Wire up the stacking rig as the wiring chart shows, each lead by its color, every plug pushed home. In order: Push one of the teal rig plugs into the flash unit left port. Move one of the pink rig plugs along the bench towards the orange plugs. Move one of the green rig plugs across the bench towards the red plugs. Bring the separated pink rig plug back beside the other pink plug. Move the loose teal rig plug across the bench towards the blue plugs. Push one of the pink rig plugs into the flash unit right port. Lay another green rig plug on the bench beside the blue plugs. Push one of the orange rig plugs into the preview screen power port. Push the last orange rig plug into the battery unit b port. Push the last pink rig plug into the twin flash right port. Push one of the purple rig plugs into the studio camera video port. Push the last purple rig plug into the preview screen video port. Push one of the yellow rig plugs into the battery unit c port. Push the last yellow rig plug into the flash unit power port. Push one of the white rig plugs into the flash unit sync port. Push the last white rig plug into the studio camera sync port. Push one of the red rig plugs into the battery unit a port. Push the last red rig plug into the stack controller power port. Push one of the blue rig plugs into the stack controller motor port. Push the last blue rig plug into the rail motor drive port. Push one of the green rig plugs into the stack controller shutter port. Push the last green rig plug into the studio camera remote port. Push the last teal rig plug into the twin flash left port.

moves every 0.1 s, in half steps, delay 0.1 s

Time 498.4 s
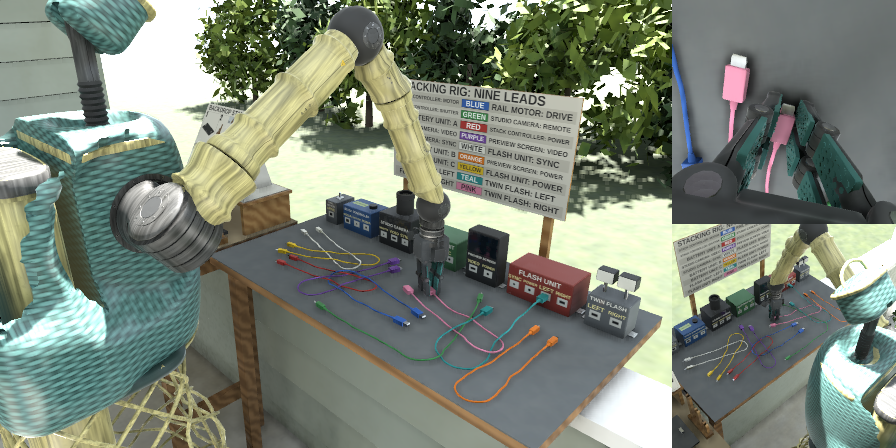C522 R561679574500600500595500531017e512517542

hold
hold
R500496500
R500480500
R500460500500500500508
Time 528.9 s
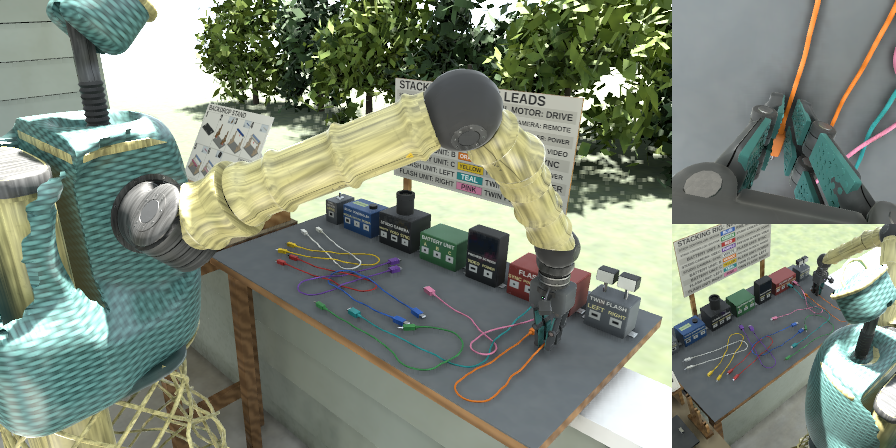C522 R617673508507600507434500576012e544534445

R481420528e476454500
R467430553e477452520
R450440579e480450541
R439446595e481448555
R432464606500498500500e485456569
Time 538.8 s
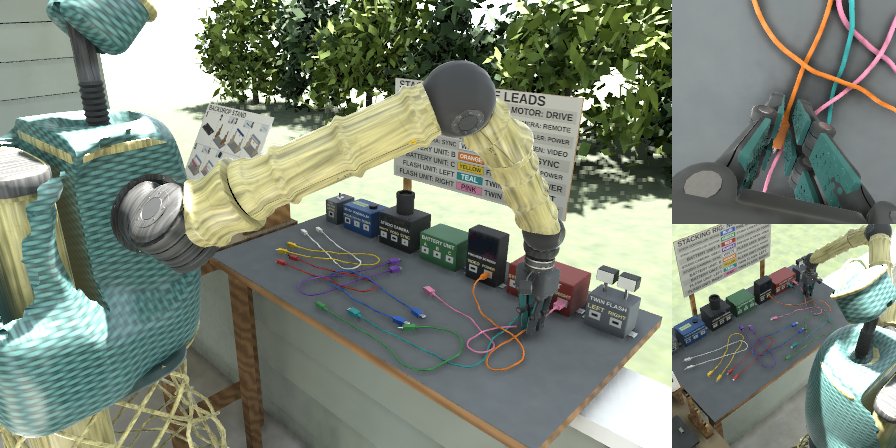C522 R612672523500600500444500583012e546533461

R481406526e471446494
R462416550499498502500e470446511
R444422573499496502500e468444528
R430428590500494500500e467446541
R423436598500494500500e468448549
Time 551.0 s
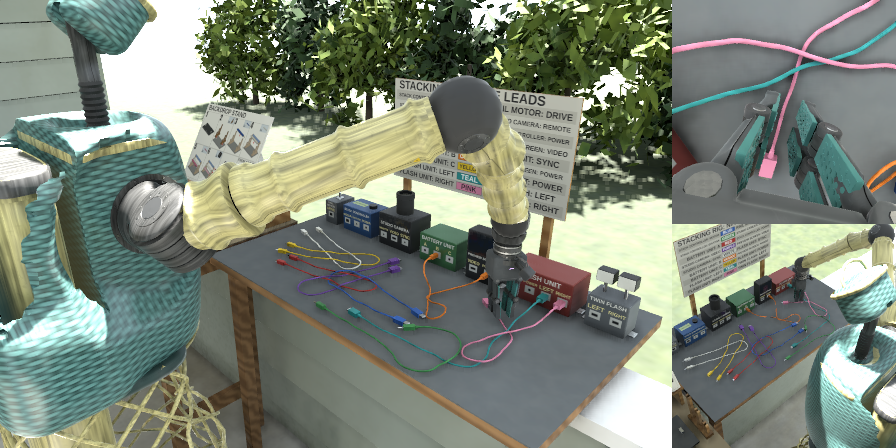C522 R599670538500600500401500488031e548539457

R492482562500496500500
R492510567499496502500
R495522551
R494518529
R496506510
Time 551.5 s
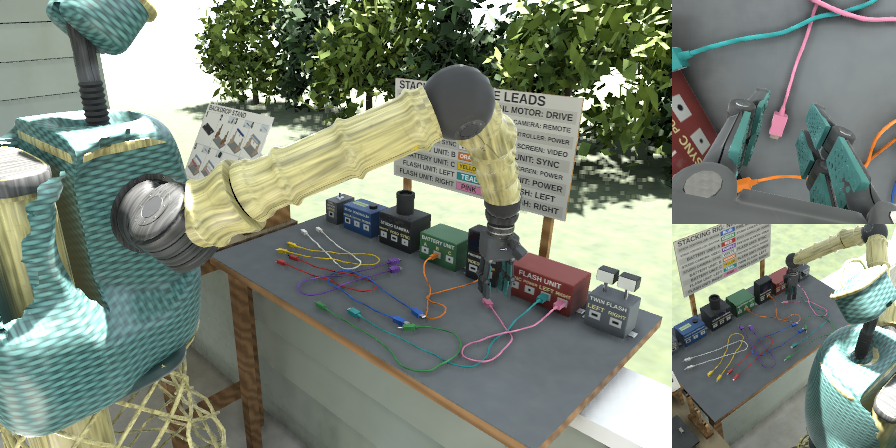C522 R598669551500600499401500487040e549539469

R497500503
hold
hold
R500514500500500500492
R500528500
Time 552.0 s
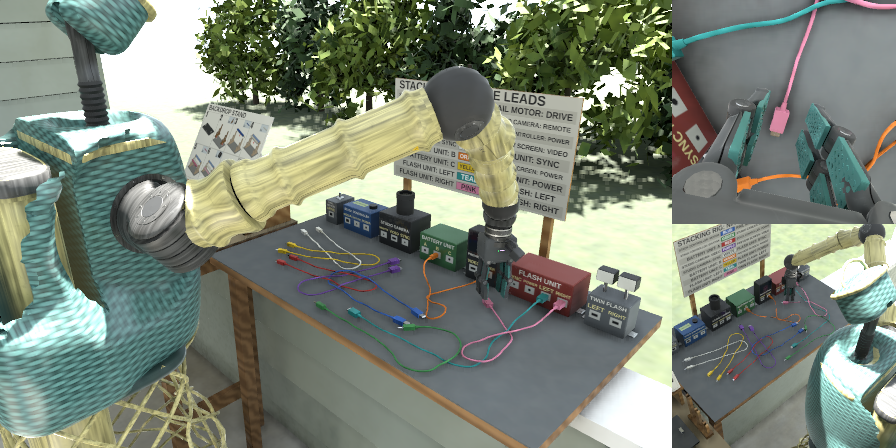C522 R597670552500600500401500487039e549540470

R498530499e507518504
R498524499
R497518500
R499516502
R499516502
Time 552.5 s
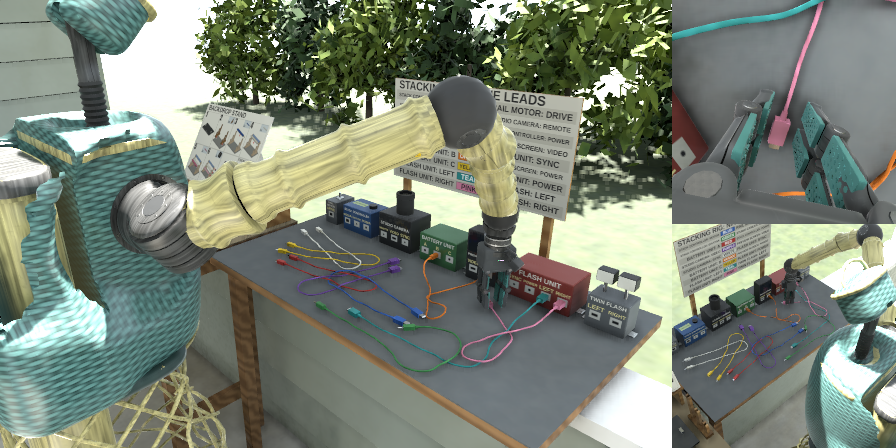C522 R597677552500600500401500487032e551543471

R498516499
R498510499
hold
R499498502
R499498502501500498468
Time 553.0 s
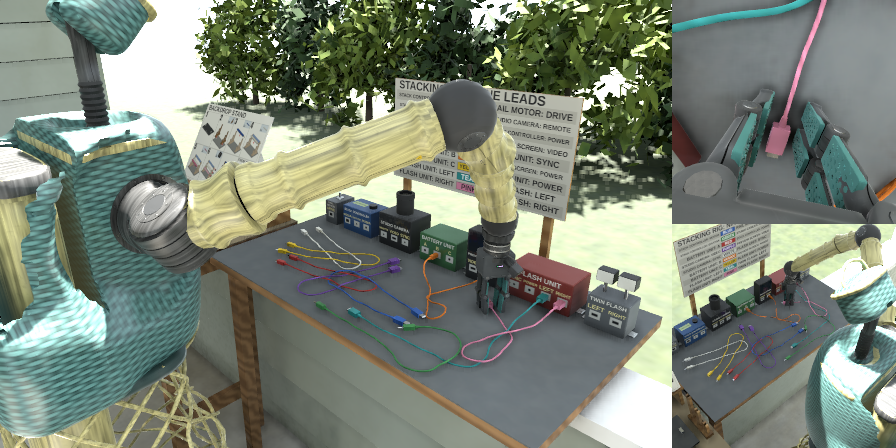C522 R597680552500600500401500487032e551544472

R500500500
hold
hold
hold
hold
R499480502
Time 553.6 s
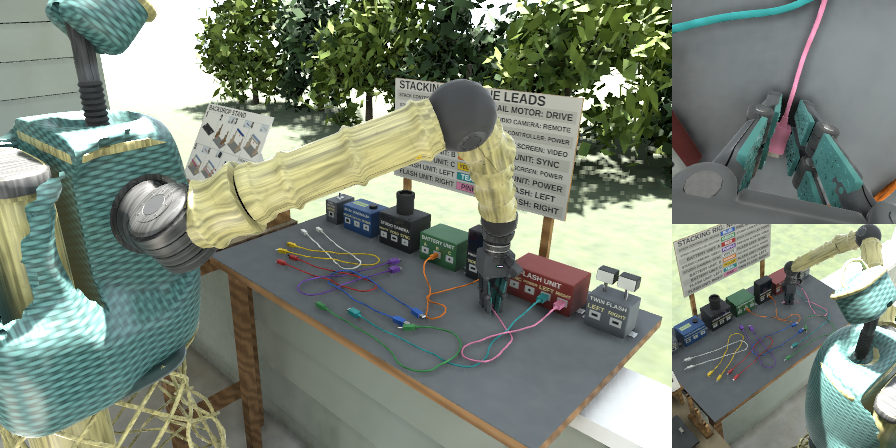C522 R597680552500600500401500487017e551544472

R499458502
R501442498e490476478
R506442490499506502500e490478472
R525452471499518502500e492484469
R546464450500528500500e495490464
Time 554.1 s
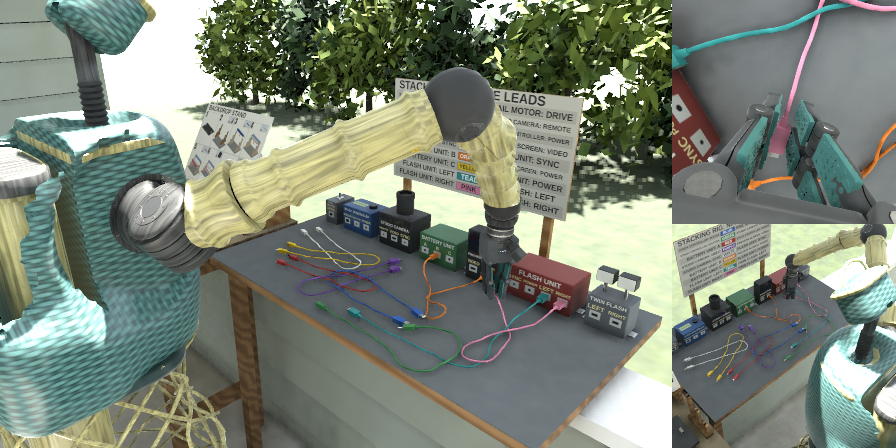C522 R600667549500600500400500493017e549538466

R563476430500538500500e497500458
R575480417498546499500e497504458
R580488411497550500500
R583494408498550499500
R580502411498550499500
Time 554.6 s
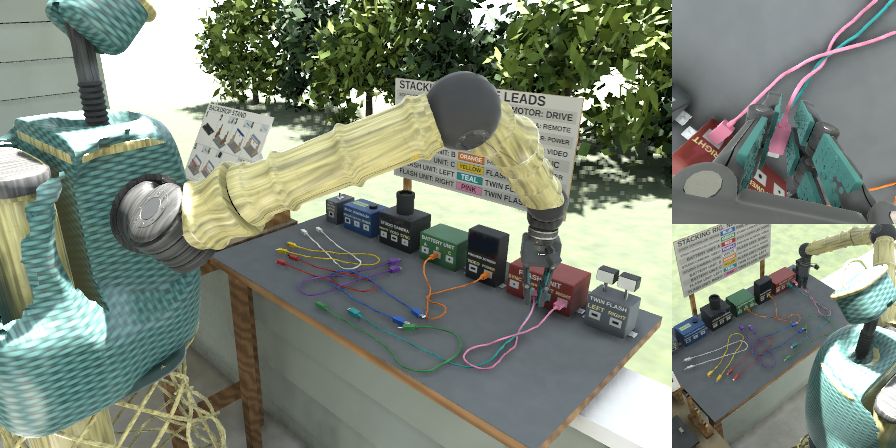C522 R620662527500600500406500535017e548540455

R580510411498550499500e508528478
R579516418498548499500e513538485
R577524426498544499500
R567528453498534499500
R558532479500524497500
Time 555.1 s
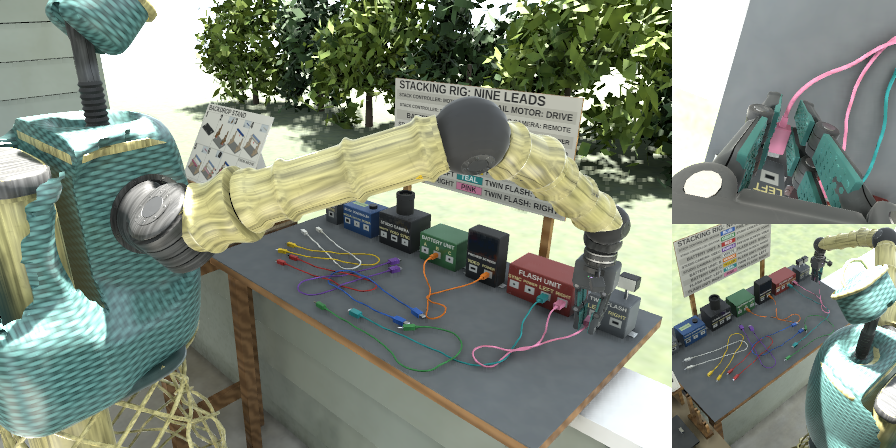C522 R641668506499600500429499570017e552550453

R541528501500512497500
R524520515
R508508515
hold
hold
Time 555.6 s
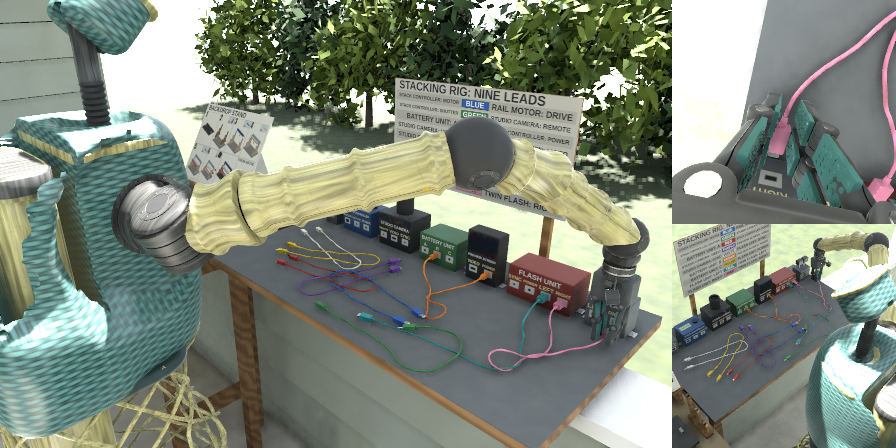C522 R648673507500600500432500574017e554556459

hold
R500500500
hold
hold
hold
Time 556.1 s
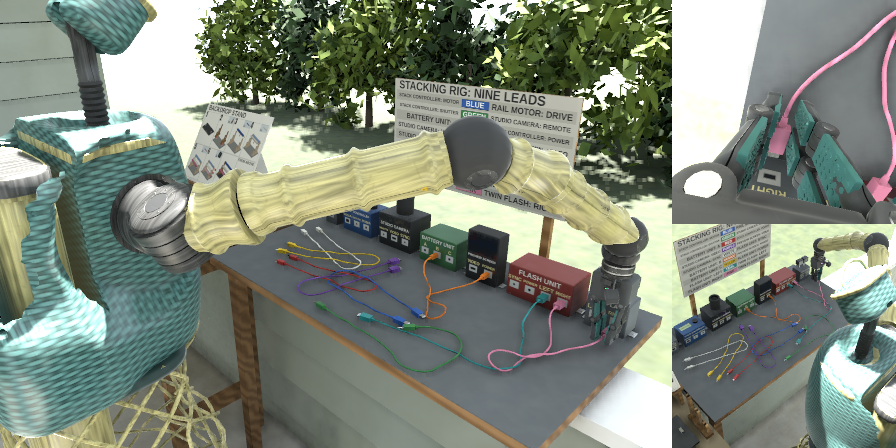C522 R648673507500600500432500574017e555556459

hold
hold
hold
hold
hold
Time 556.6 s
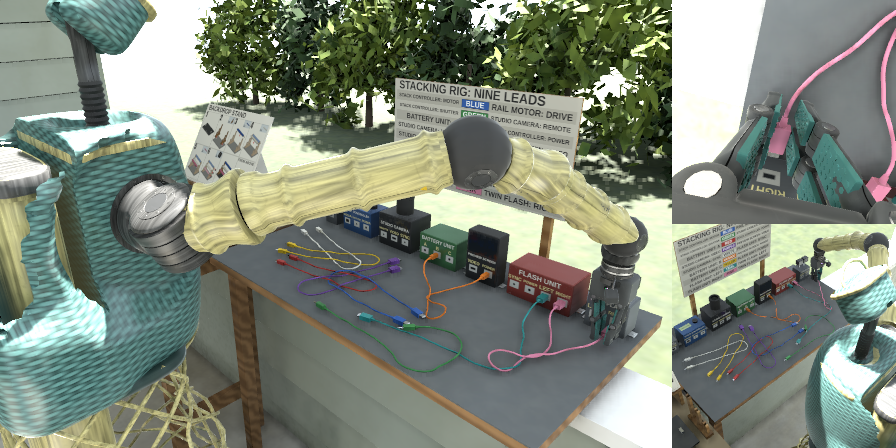C522 R648673507500600500432500574017e554556459

hold
hold
R504496511
R510496522
R513496525
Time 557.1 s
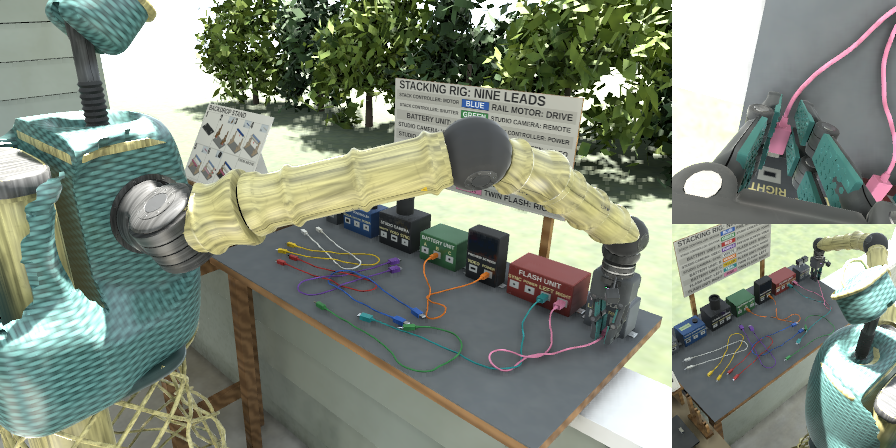C522 R649672509500600500432500574017e555557461

R513498522
R513496516
R509496511
R508496509
R508498509
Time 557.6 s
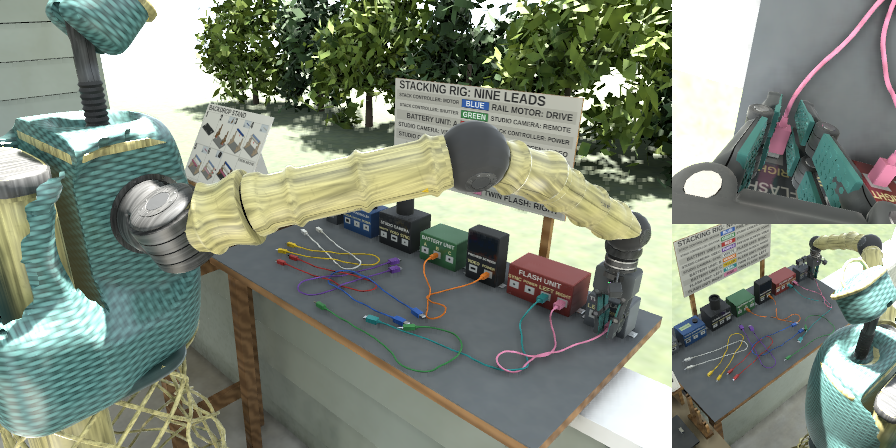C522 R653672513500600500432500574017e556560466

R509498511
R509498513
R511498515
R513498516
R509498511
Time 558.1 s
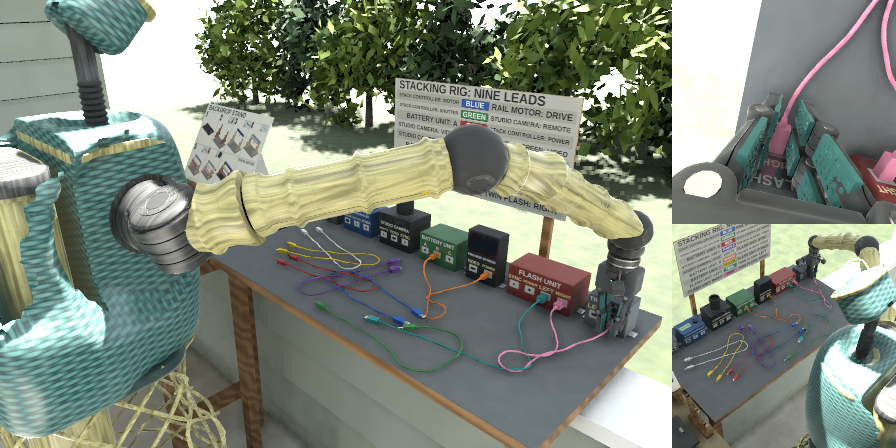C522 R654672514499600499433500574017e557562469

R509498511
hold
hold
R503498505
R497498500503500497514
hold
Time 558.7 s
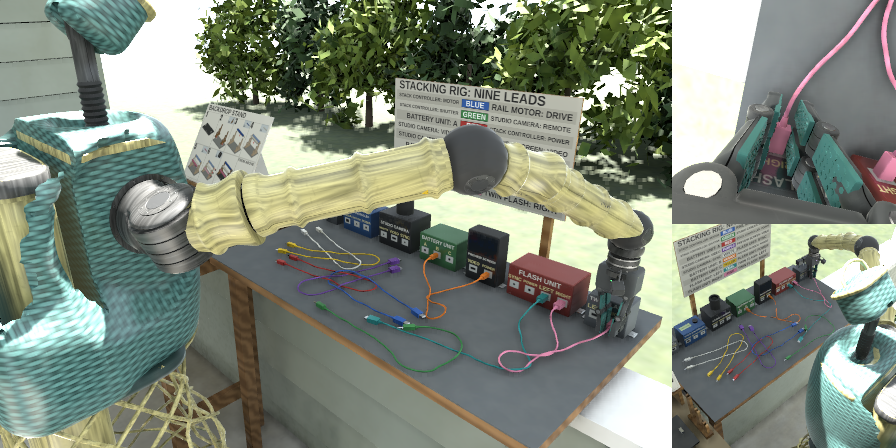C522 R654672514499600500433500574021e557561468

hold
R496498499
R495494496
R492478491
R485464490500502500511e493472475
